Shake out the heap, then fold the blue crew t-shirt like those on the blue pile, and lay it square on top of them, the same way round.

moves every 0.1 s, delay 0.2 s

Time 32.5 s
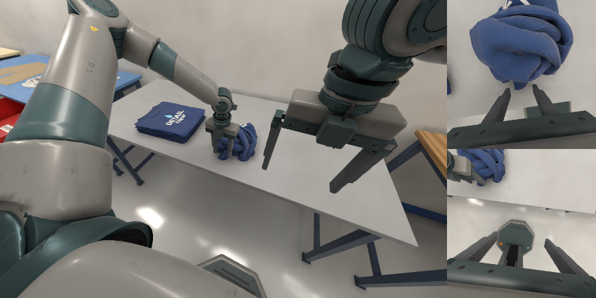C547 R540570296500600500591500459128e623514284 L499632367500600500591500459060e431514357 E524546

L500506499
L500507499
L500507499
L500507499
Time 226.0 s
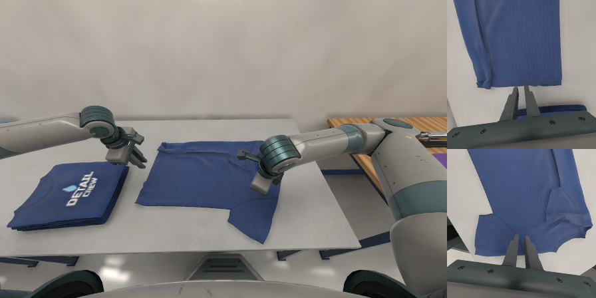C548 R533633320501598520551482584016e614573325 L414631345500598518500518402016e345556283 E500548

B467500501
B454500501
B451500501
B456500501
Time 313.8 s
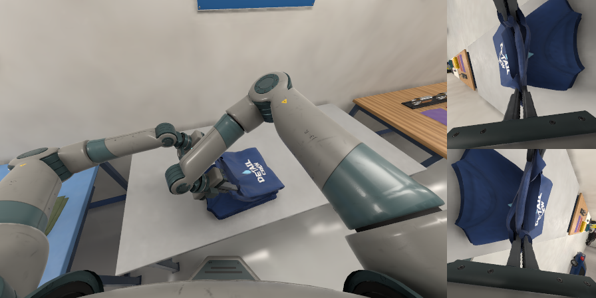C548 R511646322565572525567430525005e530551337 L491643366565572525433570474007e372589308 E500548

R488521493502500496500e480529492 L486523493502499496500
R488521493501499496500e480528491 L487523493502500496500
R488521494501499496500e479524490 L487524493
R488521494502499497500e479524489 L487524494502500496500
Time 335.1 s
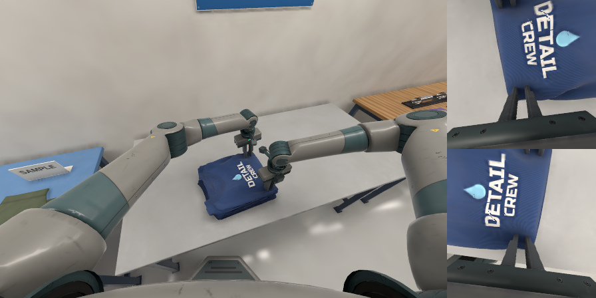C549 R555667336508600503593491535018e624563319 L535666386513599505408514465019e456584335 E500548

R498504499 L497504498
R498503499
L497503499500500501500
hold
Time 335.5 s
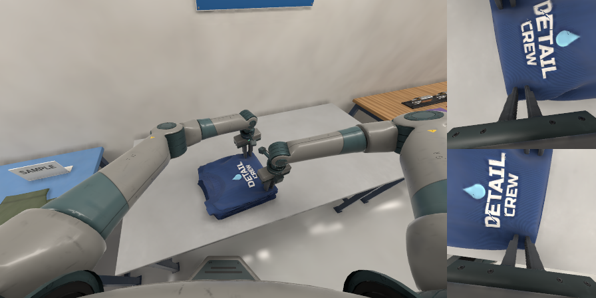C548 R554668336508600503593491535018e624564319 L534667386513599505408514465019e456585335 E500548

hold
hold
R497492499500500499500e496493504 L497493499500500500500
R495480498 L497482498500500499500
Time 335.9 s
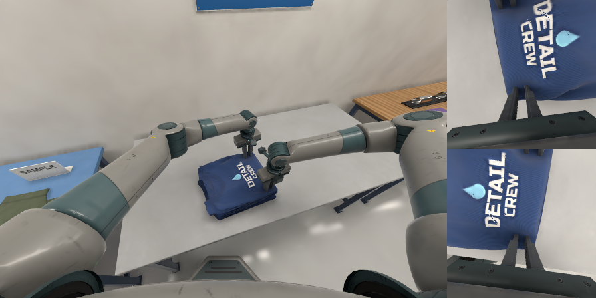C548 R554668336508600503593491535018e624564320 L534667386513599505407514465019e456585335 E500548

R494464498 L495466498e487481507
R494451497500500499500 L493452496501500498500
R497445496 L489444493500500499500
R500447495500500500500 L487445491500500500500
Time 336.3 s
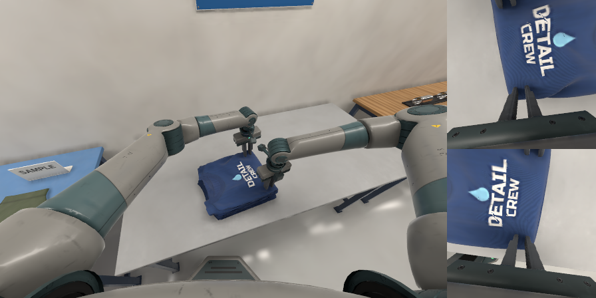C549 R553659335509600503593491536018e623558320 L533659385514599505408515465019e452580336 E500548

R501463496 L489460493
L493477496
R500493499
hold
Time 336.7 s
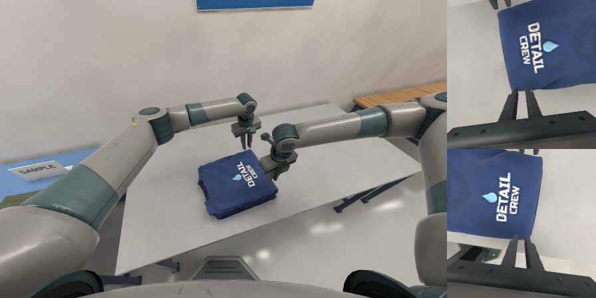C548 R553646335509600504593491536018e626550319 L530645384514599506408515465019e446573339 E500548

hold
hold
hold
R499499498
L497499499
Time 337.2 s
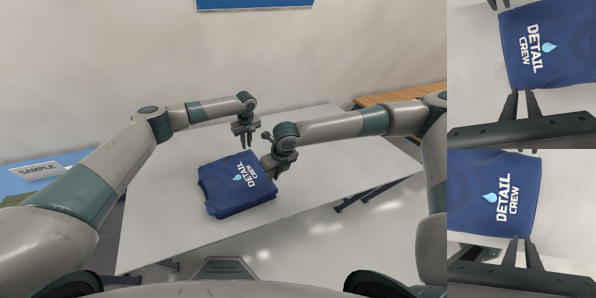C549 R553645335509600503593491536018e626550318 L530645383514599505408515465019e446573339 E500548

hold
hold
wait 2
R504484496500500501540e506490494 L491483494499500501540
R508470494499500502540e515480487 L483466489499500502540
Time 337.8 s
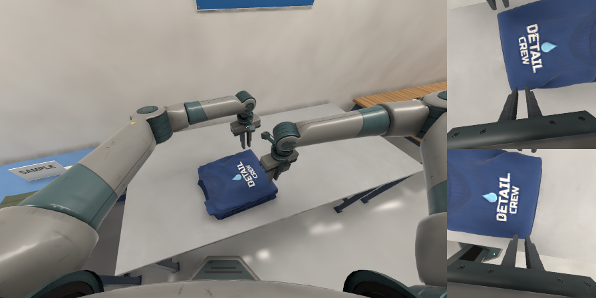C549 R553645335509600503593491536018e626550318 L529645384514599505408515465019e445573339 E500548

R512460492499500503540 L472454485499500503540
R513459490499500503540 L466454480499500503540
R514463489499501502540 L459460479499498503540
R515467489499501502538 L455466477498495503536e460481500
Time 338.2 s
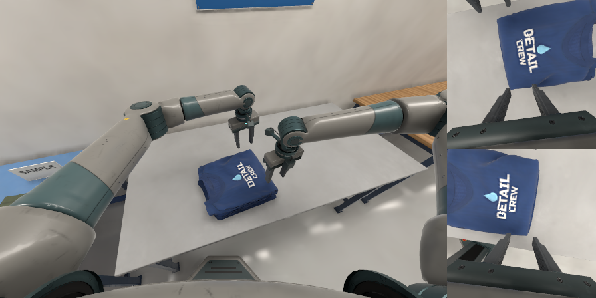C549 R556637333506600503593493536074e631544313 L524635380512599505407513465076e438567340 E500548

R515470490499502501500 L451471477498492503500e457481498
R516472490499502501500 L449474475497490503500
R516474490499503501500 L448476474497490503500
R516476490 L448478473497490502500
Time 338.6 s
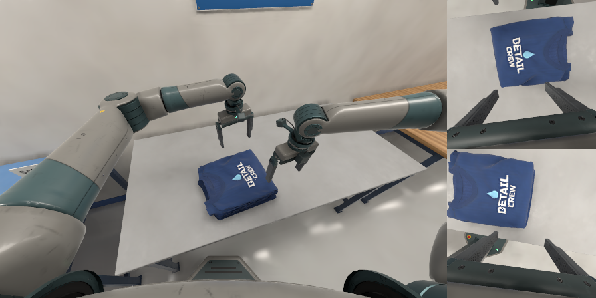C549 R561626330504600502594496534128e638539306 L510624374508600504409509459128e423560340 E500548

R515478490500502501500 L448480473498490502500
R515480491500502501500 L447482473498490502500
R515482492499503501500 L446485473498490503500
R515483492 L446487472498490503500
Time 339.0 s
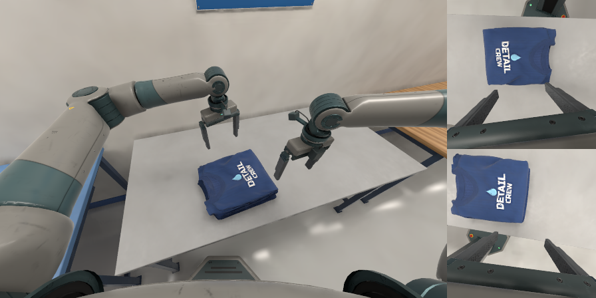C548 R567619328503600501595497532128e644536298 L494617366506600503414507449128e408557336 E500548

R514485492499502500500 L446488472498491503500
R514487492500502500500e512495482 L446489472498491502500e453492479
R514489492500502501500 L445491472498492502500
R514491492 L445493472498491502500
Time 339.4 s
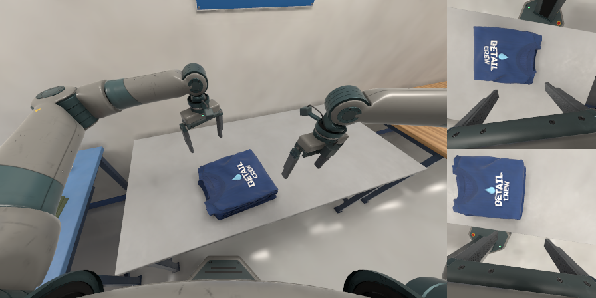C548 R572614325501600500596498530128e649535292 L478613358503600503420504440128e393555330 E500548

R514493492499502501500 L445495471498492502500
R514495492 L447496472498492502500
R512497494 L455497477498494502500
R509498495500501500500 L465498482498495501500
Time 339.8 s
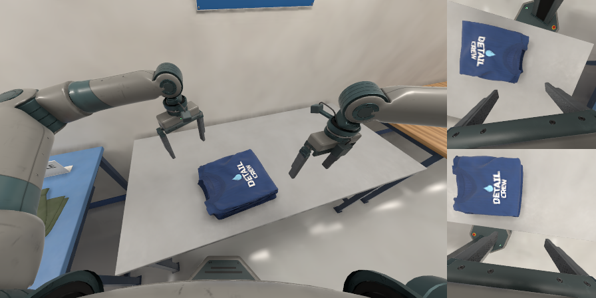C548 R576611323500600500596500528128e653536285 L460611349501600502426502433128e377553321 E500548

L479499488
hold
hold
R500499499
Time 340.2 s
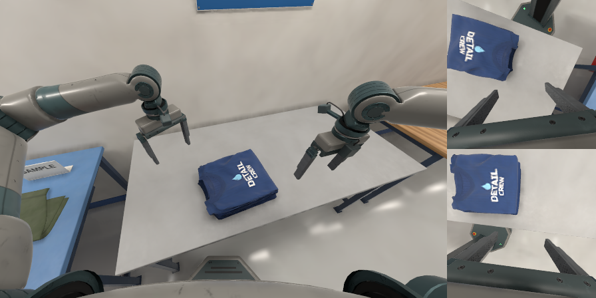C548 R580611322500600500596500527128e655536283 L450610344500600500429500429128e370553316 E500548

hold
hold
hold
hold
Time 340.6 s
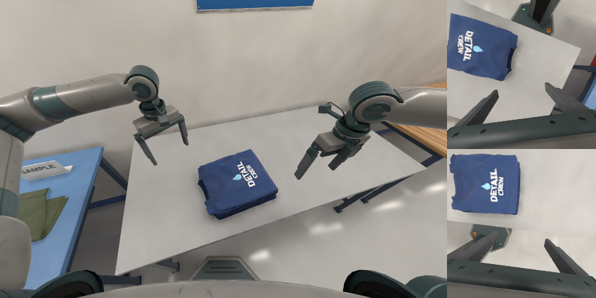C548 R580611322500600500596500526128e654536282 L449610344500600500429500429128e370553315 E500548

hold
hold
hold
hold
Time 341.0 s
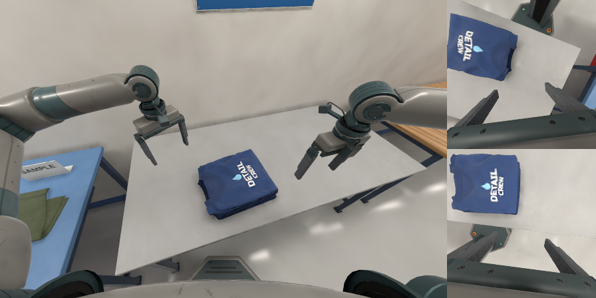C548 R580611322500600500596500526128e654536283 L449610344500600500429500429128e370553315 E500548

hold
hold
